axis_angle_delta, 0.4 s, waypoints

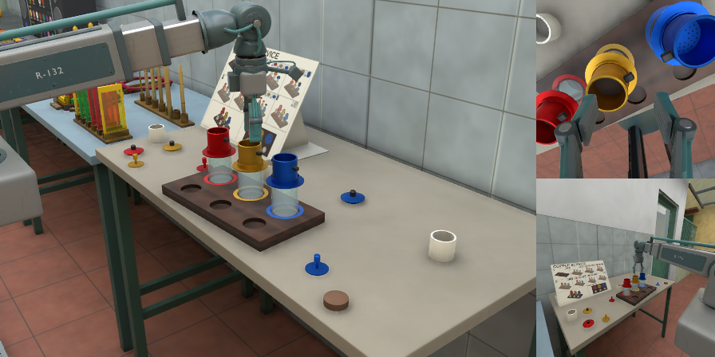R 588 -158 180, 0 0 -100, -43 -90 0, 58. Base. Camera -68 -1116 585, 54 74 -41, 81 -59 -2

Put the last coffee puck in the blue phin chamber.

position: -4.6 -17.0 -0.7; rotation: -0.46 0.88 0.10 0.1
